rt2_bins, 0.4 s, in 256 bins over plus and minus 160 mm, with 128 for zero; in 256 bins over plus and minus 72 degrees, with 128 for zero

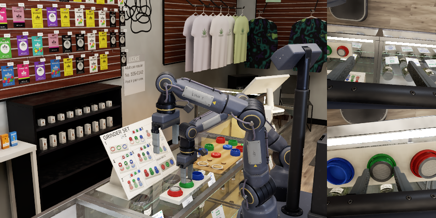R 407 151 54, 0 0 -100, 0 100 0, 49. L 309 472 323, 0 0 -100, 0 100 0, 110. Base. Camera -368 1510 748, 54 -81 -23, -83 -55 0

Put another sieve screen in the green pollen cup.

0 128 128 128 128 128 128 98 128 128 128 128 128 128 0 128 128 128
